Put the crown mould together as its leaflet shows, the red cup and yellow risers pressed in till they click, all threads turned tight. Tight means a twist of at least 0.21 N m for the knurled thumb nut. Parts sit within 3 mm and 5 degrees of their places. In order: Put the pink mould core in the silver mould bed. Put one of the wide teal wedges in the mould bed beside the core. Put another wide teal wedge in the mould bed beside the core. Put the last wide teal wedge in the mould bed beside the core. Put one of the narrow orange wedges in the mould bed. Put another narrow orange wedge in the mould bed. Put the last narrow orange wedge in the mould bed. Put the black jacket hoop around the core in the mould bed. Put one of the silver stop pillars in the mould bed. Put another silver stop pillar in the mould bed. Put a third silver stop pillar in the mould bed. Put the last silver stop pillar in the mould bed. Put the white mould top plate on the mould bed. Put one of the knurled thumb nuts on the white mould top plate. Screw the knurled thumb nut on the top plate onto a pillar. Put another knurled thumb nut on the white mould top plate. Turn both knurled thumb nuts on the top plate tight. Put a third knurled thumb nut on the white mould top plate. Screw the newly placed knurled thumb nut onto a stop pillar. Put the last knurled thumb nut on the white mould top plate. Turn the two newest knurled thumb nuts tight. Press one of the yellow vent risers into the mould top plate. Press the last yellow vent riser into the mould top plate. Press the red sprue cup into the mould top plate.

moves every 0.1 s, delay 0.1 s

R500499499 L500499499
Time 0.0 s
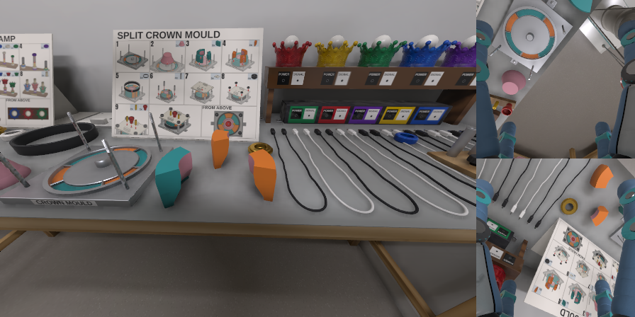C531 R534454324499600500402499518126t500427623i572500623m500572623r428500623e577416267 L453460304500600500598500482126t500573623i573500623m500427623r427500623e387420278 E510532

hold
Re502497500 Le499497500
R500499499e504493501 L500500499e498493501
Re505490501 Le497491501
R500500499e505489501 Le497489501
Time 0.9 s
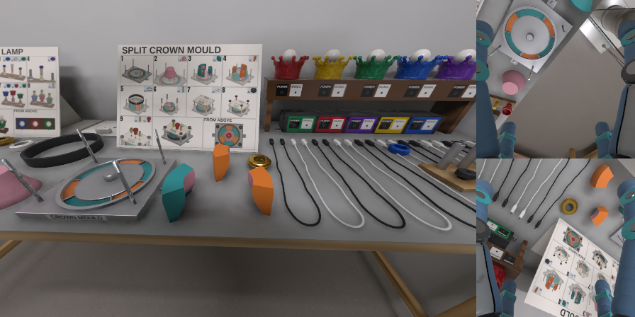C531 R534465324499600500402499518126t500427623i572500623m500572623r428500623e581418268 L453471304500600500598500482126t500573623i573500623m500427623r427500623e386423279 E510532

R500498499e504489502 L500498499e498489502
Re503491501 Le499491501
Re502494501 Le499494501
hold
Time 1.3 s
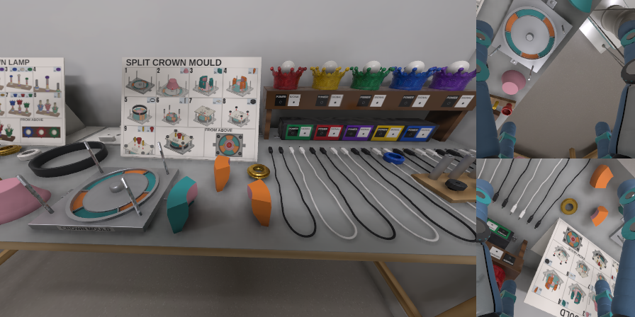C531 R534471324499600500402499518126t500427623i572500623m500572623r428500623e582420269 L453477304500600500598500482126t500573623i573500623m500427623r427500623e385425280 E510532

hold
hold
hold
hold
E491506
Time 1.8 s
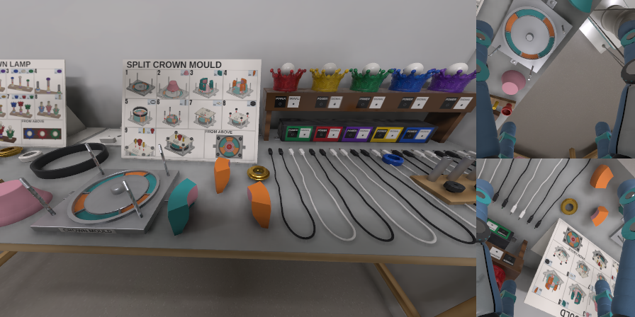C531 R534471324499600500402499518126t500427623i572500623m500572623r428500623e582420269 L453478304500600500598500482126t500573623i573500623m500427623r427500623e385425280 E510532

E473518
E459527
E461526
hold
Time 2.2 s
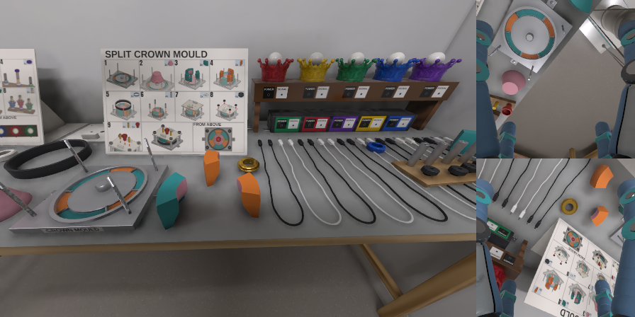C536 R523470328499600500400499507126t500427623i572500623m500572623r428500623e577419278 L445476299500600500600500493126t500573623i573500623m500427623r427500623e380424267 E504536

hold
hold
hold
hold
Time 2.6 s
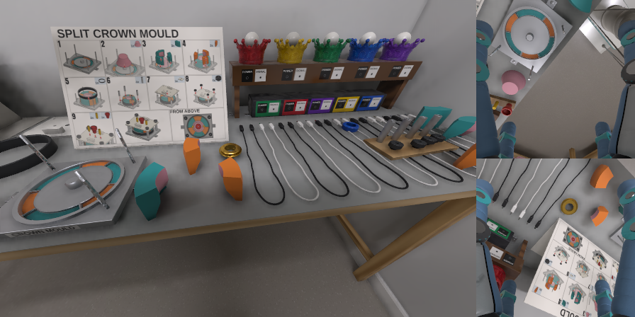C538 R517469329499600500400499501126t500427623i572500623m500572623r428500623e574418283 L440475296500600500600500500126t500573623i573500623m500427623r427500623e378423260 E500538

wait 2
E491498
E468494
E436488
E405483
E387479
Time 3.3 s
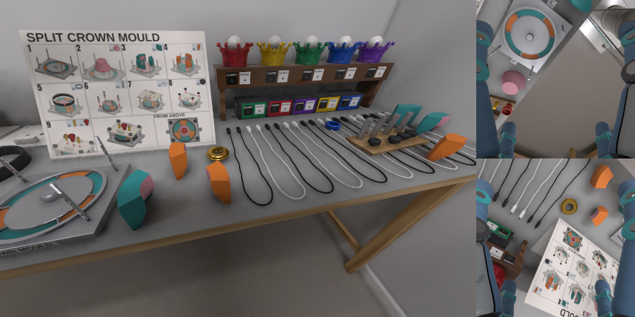C536 R500470331499600500401499484126t500427623i572500623m500572623r428500623e564419294 L430476285500600499599500516126t500573623i573500623m500427623r427500623e375424239 E491536

E387479
E405482
E437488
hold
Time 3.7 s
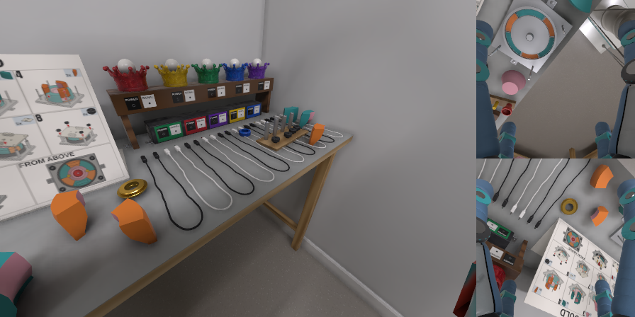C531 R455471320500600499419499442126t500427623i572500623m500572623r428500623e528420315 L413478247500600499581500559126t500573623i573500623m500427623r427500623e383425182 E464532

hold
hold
hold
hold
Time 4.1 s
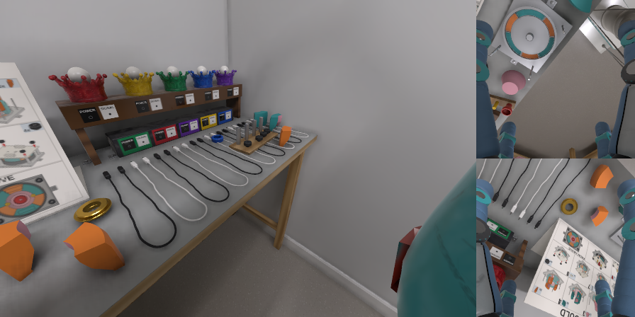C531 R448472316500600499423499436126t500428623i572500623m500572623r428500623e521421317 L411478241500600499577500564126t500573623i573500623m500427623r427500623e387426173 E460531

hold
Rt500503500i497500500m500497500r503500500
Rt500506501i493500501m500493501r507500501
Rt500526506i478500505m500492502r522500505
Rt500535505i478500504m500491501r522500504
Rt500536502i478500503m500492501r522500503
Rt500539493i481500500m500493500r519500500
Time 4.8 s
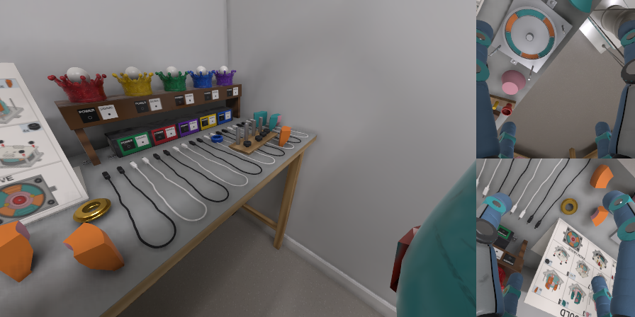C531 R448472316500600499423499436094t500456629i553500627m500563625r447500627e521421317 L411478241500600499577500564126t500573623i573500623m500427623r427500623e387426173 E460531

Rt500538486i485500499m500493500r515500499
Rt500535480i488500498m500493499r512500498
Rt500530472i491500497m500493499r509500497
Rt500523476i492500497m500493499r508500497
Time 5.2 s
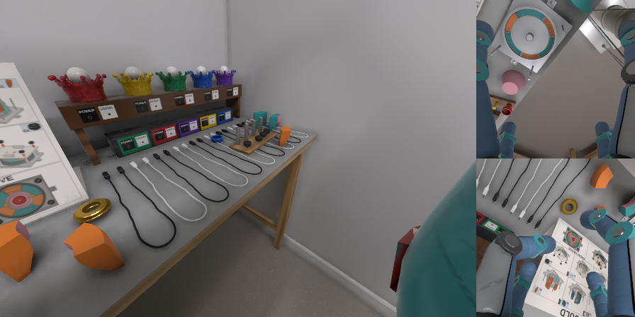C531 R448472316500600499423499436040t500501613i535500626m500554625r465500626e521421317 L411478241500600499577500564126t500573623i573500623m500427623r427500623e387426173 E460531

Rt500518480i494500497m500495499r506500497
Rt500511488
Rt500505491
hold
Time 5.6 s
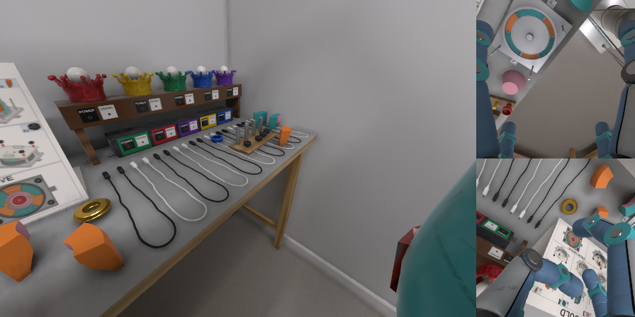C531 R448472316500600499423499436013t500523589i529500623m500549623r471500623e521421317 L411478241500600499577500564126t500573623i573500623m500427623r427500623e387426173 E460531

R501498498
R501497498
Rt500500499
R501498499
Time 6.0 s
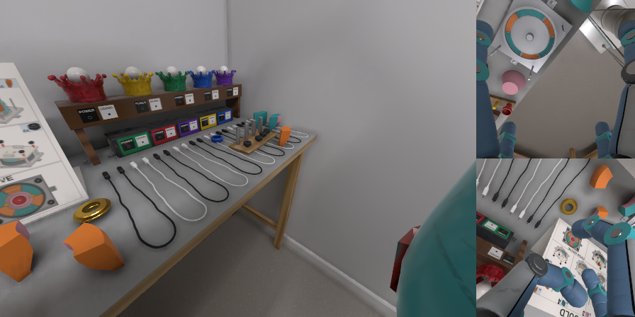C531 R448471316500600499423499436012t500523585i528500623m500548623r472500623e521421317 L411478241500600499577500564126t500573623i573500623m500427623r427500623e387426173 E460531

hold
hold
B504500500
B517500499
B532500497
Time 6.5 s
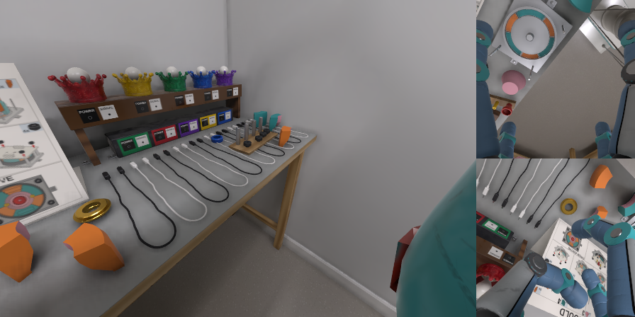C530 R448471315499600500423499436012t500523585i528500623m500548623r472500623e520421319 L411478241500600500577500564126t500573623i573500623m500427623r427500623e385426175 E460531

B542500496
B545500495
B541499494
B531499496
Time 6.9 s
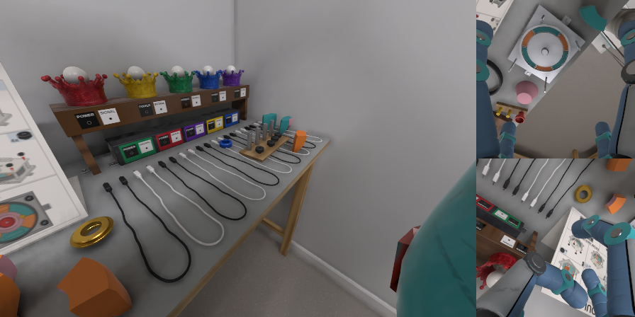C531 R448472316500600499423499436012t500523585i528500623m500548623r472500623e521420318 L411478241500600499577500564126t500573623i573500623m500427623r427500623e386426175 E460531

L503497496 B515499502
B504499509
B500499517
B500499528
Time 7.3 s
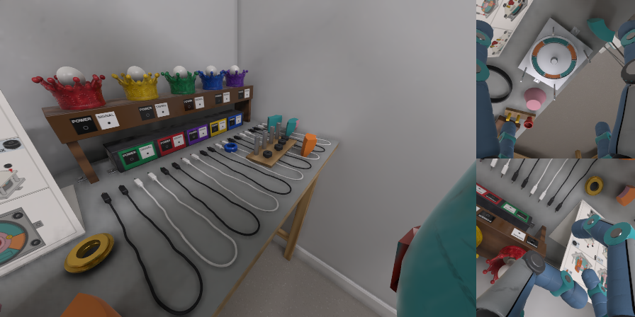C531 R449471315500600499423499436012t500523585i528500623m500548623r472500623e521420317 L411478240500600499577500564126t500573623i573500623m500427623r427500623e387426172 E460531

B499500539
R498500501 L498500500 B498501548
B498502556
R501498498 B498504562
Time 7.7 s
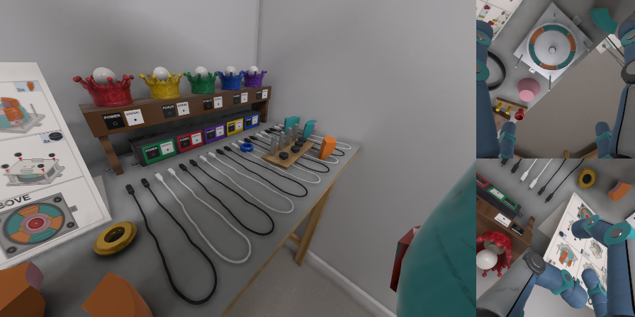C531 R448471316500600499423499436012t500523585i528500623m500548623r472500623e519421317 L411478240500600499577500564126t500573623i573500623m500427623r427500623e388426170 E460531

L500499500 B497506568
B498508574
R499499499 B498510579
B498513577
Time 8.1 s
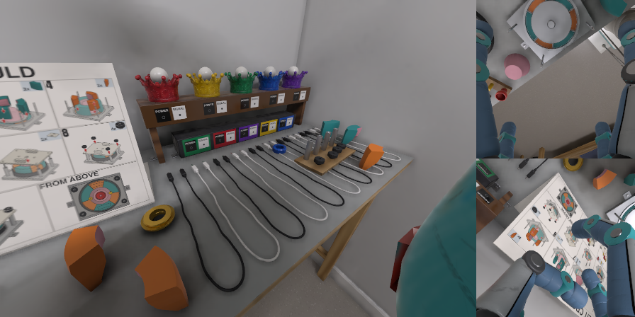C531 R448471315500600499423499436012t500523585i528500623m500548623r472500623e518421317 L411478240500600500577500564126t500573623i573500623m500427623r427500623e388426170 E460531

B498516576
B498518574
B499520569
B500523567
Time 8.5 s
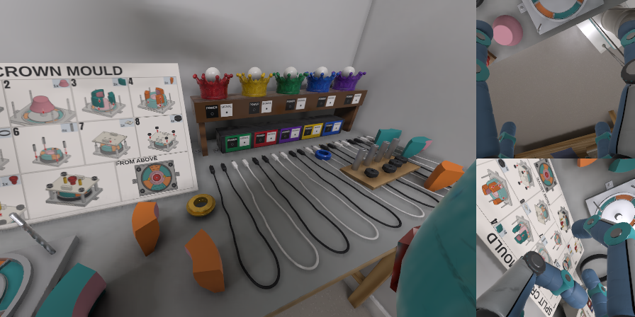C531 R448471315500600499423499436012t500523585i528500623m500548623r472500623e518421317 L411478240500600499577500564126t500573623i573500623m500427623r427500623e388426170 E460531

B502525558
L499499500 B503527547
B503528531
R501499501 L501499501 B503530516
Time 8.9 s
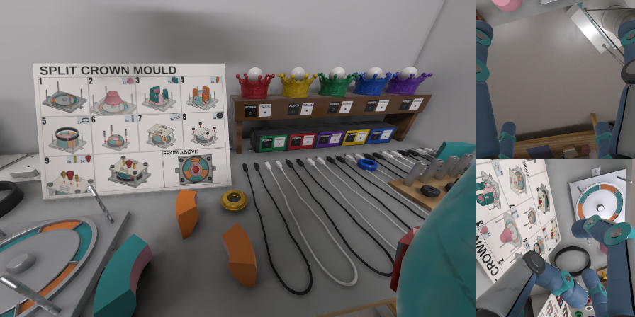C531 R448471315500600499423500436012t500523585i528500623m500548623r472500623e521421317 L411478240500600500576500564126t500573623i573500623m500427623r427500623e387426172 E460531

B502531510
R502498498 B497531503
B485531504
B474529523
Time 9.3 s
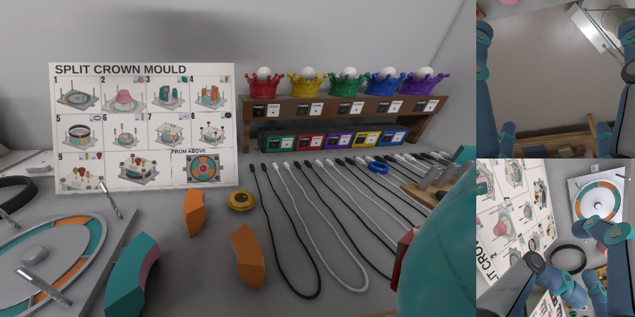C531 R448471315500600499423499436012t500523585i528500623m500548623r472500623e523420315 L411478241500600499577500564126t500573623i573500623m500427623r427500623e389426171 E460531

B474528530
B484527530
hold
hold
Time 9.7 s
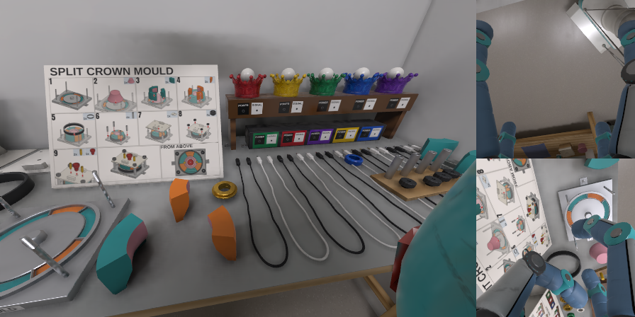C530 R448471315499600500423499436012t500523585i528500623m500548623r472500623e518421318 L411478240500600500577500564126t500573623i573500623m500427623r427500623e386426172 E460531

hold
hold
L505497498
hold
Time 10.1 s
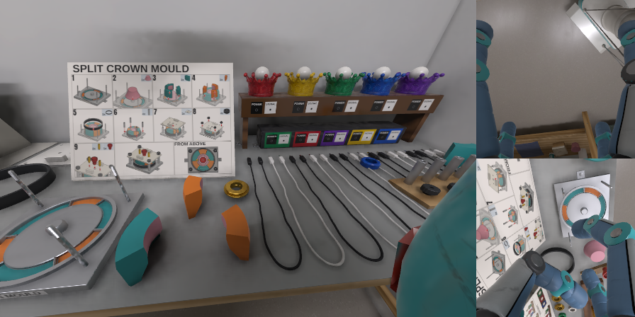C531 R448471315500600499423499436012t500523585i528500623m500548623r472500623e521421317 L411478240500600500577500564126t500573623i573500623m500427623r427500623e386426173 E460531

R498500501
hold
hold
B500500500
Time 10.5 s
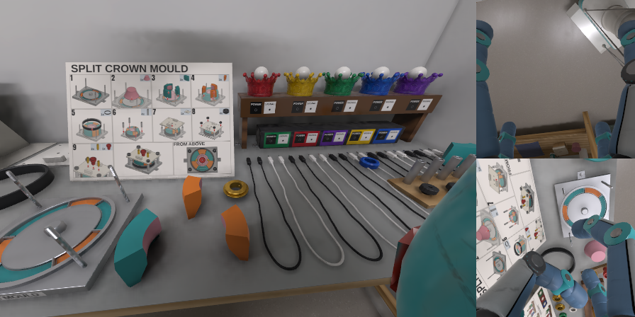C531 R448471315500600499423499436012t500523585i528500623m500548623r472500623e522420317 L411478241500600499577500564126t500573623i573500623m500427623r427500623e387426173 E460531

Rm500484500 L500499499
Rm500492503
Rm500482498
R500499500m500480495
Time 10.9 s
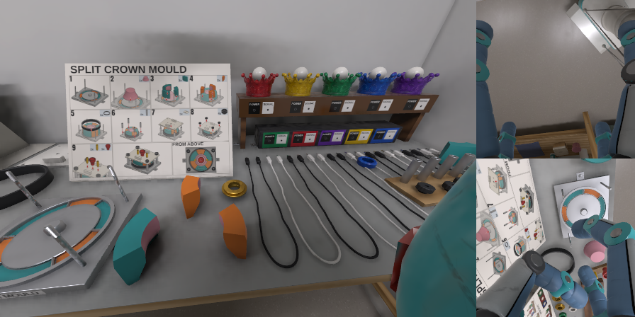C531 R448471315500600499423499436003t500523585i528500623m500540625r472500623e521421317 L411478241500600499577500564126t500573623i573500623m500427623r427500623e387426173 E460531

Rm500480495
Rm500481493
Rm500482491
Rm500483490
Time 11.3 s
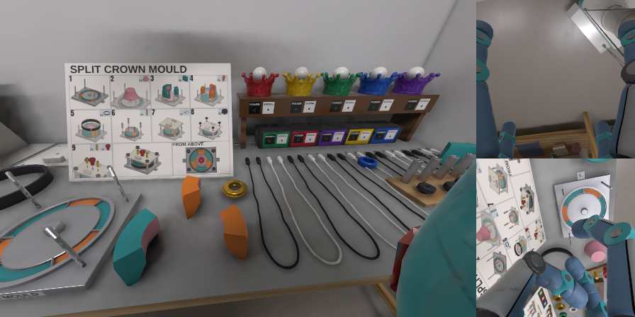C531 R448471315500600499423499436000t500523585i528500623m500517619r472500623e521421317 L411478241500600499577500564126t500573623i573500623m500427623r427500623e387426173 E460531

Rm500485490
Rm500487492
Rm500488493
Rm500489493
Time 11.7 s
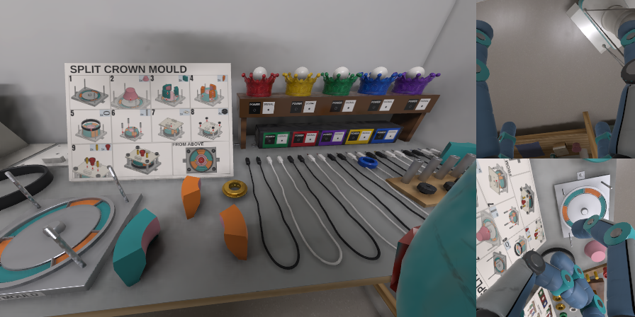C531 R448471315500600499423499436000t500523584i528500623m500501609r472500623e521421317 L411478241500600499577500564126t500573623i573500623m500427623r427500623e387426173 E460531

Rt500501501m500489493 E502501
Rm500489492 E518503
Rm500489492 E546507
E580511
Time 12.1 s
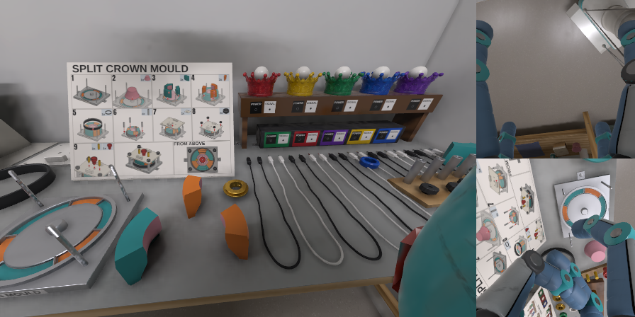C531 R452471317500600499421499439000t500522583i528500623m500498607r472500623e525420316 L412478244500600499579500561126t500573623i573500623m500427623r427500623e385426178 E462531

Rm500489492 E609516
Rm500489492 E627518
E630519
R501499499m500489491 E618517
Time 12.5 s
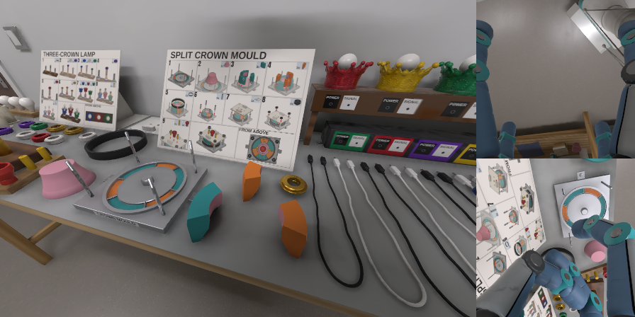C535 R497470330499600500402499481000t500522583i528500623m500497607r472500623e561419296 L428477283500600499598500519126t500573623i573500623m500427623r427500623e374424235 E489535

E591513
E555508
hold
hold
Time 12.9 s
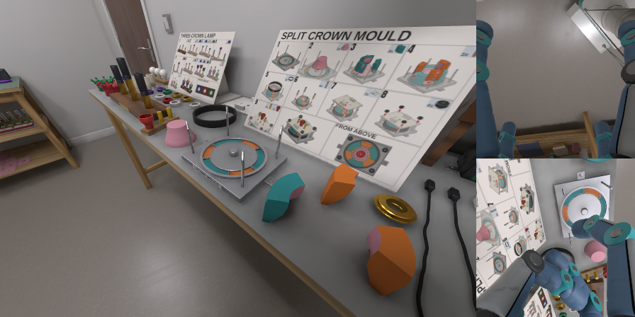C538 R534469324499600500402499519000t500522583i528500623m500497607r472500623e582418269 L453476306500600500598500482126t500573623i573500623m500427623r427500623e385423282 E510538

hold
hold
hold
hold
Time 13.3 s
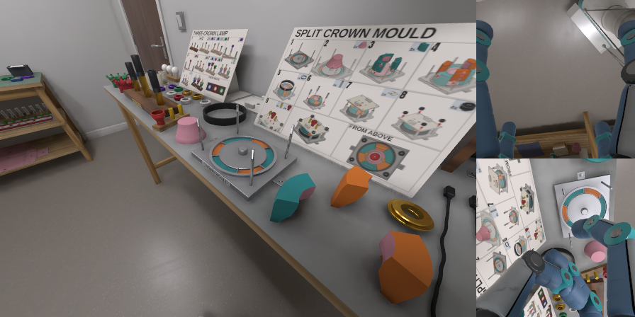C538 R536469324499600500402499520000t500522583i528500623m500497607r472500623e583418267 L455476307500600500598500480126t500573623i573500623m500427623r427500623e386423284 E511538

R509499499 L501503508t500496500i496500500m500504500r504500500
R520499497500499500500 L503508518t500488500i488500500m500512500r512500500
R532502489500497500500 L506517528t500488500i488500500m500512500r512500500
R539504479500495500500 L508524535500501500500t500490500i489500500m500511500r511500500
